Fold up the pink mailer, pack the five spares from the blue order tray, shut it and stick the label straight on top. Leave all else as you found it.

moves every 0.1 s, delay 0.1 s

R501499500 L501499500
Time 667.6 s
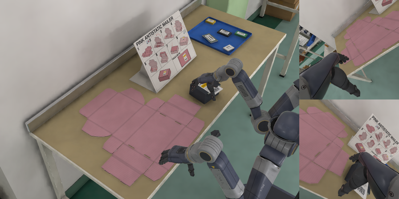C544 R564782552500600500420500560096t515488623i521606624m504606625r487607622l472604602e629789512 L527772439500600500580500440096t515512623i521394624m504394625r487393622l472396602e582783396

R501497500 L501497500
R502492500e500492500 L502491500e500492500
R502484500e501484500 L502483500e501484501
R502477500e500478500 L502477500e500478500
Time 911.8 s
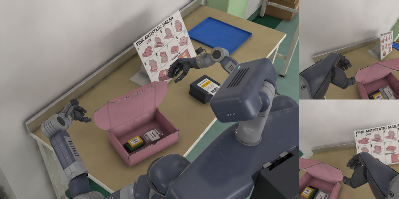C544 R526756552441571462445499583033t515522625i521571625m504571625r488572622l472574609e624743496 L433756490558571540555501417034t515477625i521429626m504429625r488429622l473427609e450750383

R482509492511500506500 L516508514511502508500
R478510487508502505500t500506500i500496500m500495500r500494500l500495500 L523509516508499506500t500495500i500506500m500505500r500505500l500504500e511515500
R479508485503505502500t500505500i500496500m500495500r500494500l500495500e498508495 L524508513503495502500t500495500i500506500m500505500r500505500l500505500
R486505489t500504500i500496500m500495500r500494500l500495500 L516504506t500496500i500506500m500505500r500505500l500505500
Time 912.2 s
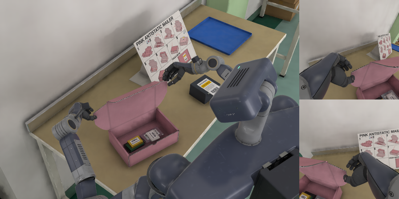C544 R517760548436571470448488584021t515529625i521566625m504565625r488564622l472568609e623749492 L440760497552571547556513418021t515471625i521436626m504435625r488435622l473432610e455756383

R496501495t500504500i500496500m500495500r500494500l500495500 L506501501t500496500i500506500m500505500r500505500l500505500
Rt500505500i500496500m500495500r500494500l500494500 Lt500495500i500506500m500505500r500505500l500506500
Rt500505500i500496500m500495500r500494500l500494500 Lt500495500i500506500m500505500r500505500l500506500
Rt500505500i500495500m500495500r500494499l500494500 Lt500495500i500507500m500506500r500505500l500506500
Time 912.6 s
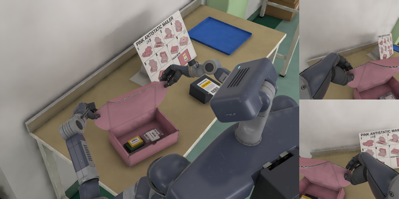C544 R516761547435571471449488585010t515535625i521561625m504558625r488556622l472560609e622750492 L442761498552571548557513419008t515466625i521444626m504442626r488441622l473439610e456757383

Rt500505500i500495500m500495500r500494499l500494500 Lt500495500i500506500m500506500r500505500l500506500
Rt500505500i500495500m500495500l501494500 Lt500494500m500506500r500505500l500506500
Rt500506500i500495500m500495500r500498500 Lt500492498i500506498m500501499r500508500l500508500
Rt500500499i500495500 Lt502479490i499513494m501503497
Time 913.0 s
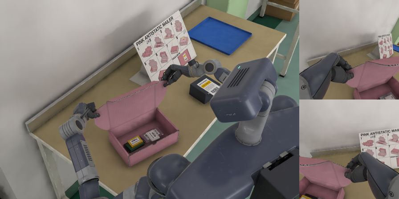C544 R516761547435571471449488585001t515538625i521555626m504553626r488551621l473553609e622750492 L442761497552571548557513419000t515463625i521448626m504448625r488448622l472447610e456757383

Rt500509497i500497499m500498499r500498500l500497500 Lt504466481i498520490m501506495
R500500499t502524490i500491495m500495496 Lt505463479i498520489m501507496
Rt504537482i499485492m501492495r500498500 Li498521490m500507497r501506497
Rt505537480i499482491m501489494 L500499499t504465481i497523489r501507496
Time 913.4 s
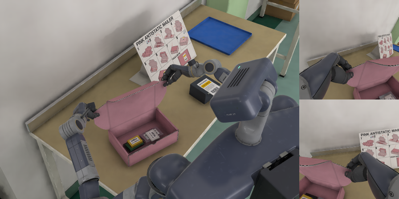C544 R516761547435571471448488585000t516543624i521555625m504554626r488549621l473550610e622750492 L442761498552571548557513419000t516460623i521448626m504449624r487451622l473451610e456757383

R502499498500502500500i498480490m501487493 L501499498500498500500t504466482m500508496
R504500493500511500500t504534481 L505499493500490500500
R507500487500519499500 L510499488500481500500
R507499482500522500500r501495497 L513499487500477500500r502504498
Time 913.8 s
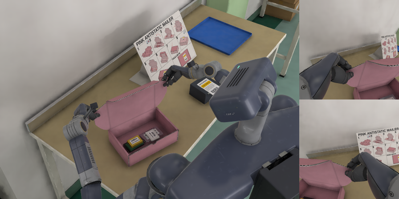C544 R518761544432571484466488593000t516543624i522554625m505554626r487550622l473550609e626752489 L444761495542571557572513431000t516461624i522449626m503449624r487453621l473451610e459761379

R504499481500523500500 L514499488500476500500
R501499481500524500500 L516499490500476500500
R498499481500524500500 L518499493500476499500
R496499481499522501500 L519499495501477499500
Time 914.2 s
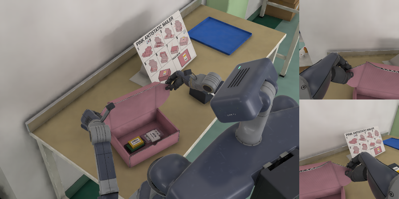C544 R519760538430571510501487599000t516543624i522555625m505554626r487549621l473550609e622762481 L449760491519571568591513462000t515460624i522449626m503449624r488451621l473451610e470770379

R493500480499520501500 L521499497501479500500
R491500481500518500500e474508500 L522500499500482500500e511505517
R490500482500515500500e475503504 L521500501500485499500i497524488r500503499e505501518
R489500483500512500500e477501505 L520500504500488499500e503499519
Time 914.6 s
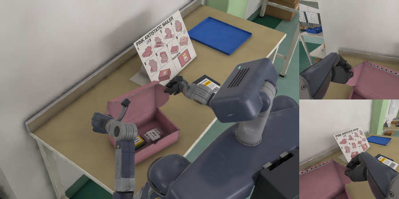C544 R517760533434571526525487596000t517543624i522556625m505552625r488546619l473550609e612767479 L454760490501571571598513485000t516460624i521447626m503450623r488453621l473451610e476773386

R487500484500509500500i498478489r500500501 L520500506500491500500e502498519
R485500486499505500500m500491495r500500501 L519500508500494500500e500496517
R484500488499502500500 L518500510500497500500i498527487
R483501489500500500500 L517500511t502467482r500502499
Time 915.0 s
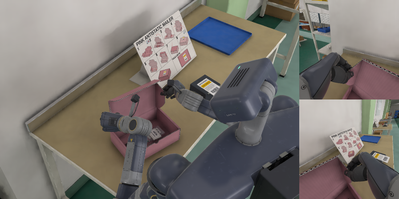C544 R513760528438570535537487592000t519543624i519557625m504552624r488545620l473550609e604766481 L460760493492570571599513498000t518460624i520445627m504451622r488455620l473451610e476772392

R482501488499499500500t499534481 L517500511500501500500i498527487m501505498
R486502490499498500500t497533482i501477490 L515501508
R489502492 Lt499468483
Rt495531482m501489495
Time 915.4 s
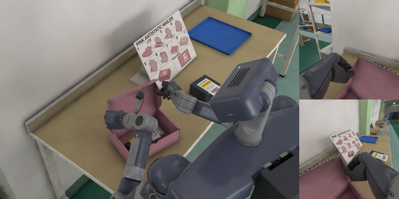C544 R511759527440570537540486591000t521544624i518559626m504553625r488545620l473550609e600765482 L462760495489570571599514501000t520458623i520442628m504450624r488457619l473451610e476771396

Lt496469484
R493502493498494501500t497523488i501480492m501492496 L508501504t497476489i499523491m501505497
R500502497498490501500t498508497i501493498m500497499 L502501499499509499500t498492497i500508498m500502499
R509502501498485501500t500499500i500501500m500501500r500501500l500501500 L495502493499514499500t500501500i499500500m500499500r500499500l500499500
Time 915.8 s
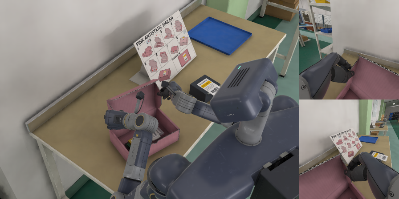C544 R511760528439571535536486592000t521543624i518559626m504553624r488545620l473550609e601766482 L461760494492571570599514498000t521459624i522441628m504450624r488457619l473451610e476772394

R514502507498483501500t500498500i500503500m500503500r500503500l500503500e534504491 L489501491500518499500t499502500i499498500m500498500r500497500l500497500
R516502512499482501500t500497500i500504500m500504500r500504500l500504500e535500493 L483501490500519499500t500503499i499495500m500496500r500496500l500496500
R516500514499480500500t500496500i500504500m500505500r500505500l500505500 L480500491500520499500t500504499i499492500m500495500r499495500l500495500
R516498513500478500500t497486500i501510499m500511500r499519502l500516500 L481498491500521500500t497513500i500486497m500487501r499481502l499485500e486495476
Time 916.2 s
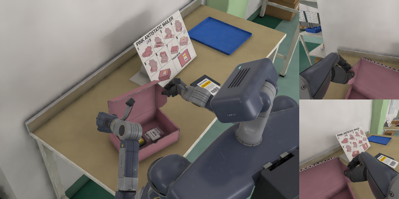C544 R517760532432571516511488599005t521540624i518564626m504557624r488549620l473554609e616766479 L455760490512571570595512472004t520462623i520440628m504446623r488453619l473447610e476774382

R518495509500477500500t496478501i502516500m500519501r500523502l500523500 L484495488500522500500t496520501i501481497m500485501r499477502l500481500
R519494505499476500500t496474501i502521500m500523501r500524501l499523501 L487495485499524499500t496525501i501480496m500476501r499469502l500478501
R515499506493478500500t497481500i502512500l500514500 L488499489496523494500t497517501i501486499m500482501r501479501l500483500
R509505510488480499500r500513500l501509499 L487504496493521490500m500487500r501487500l500488499
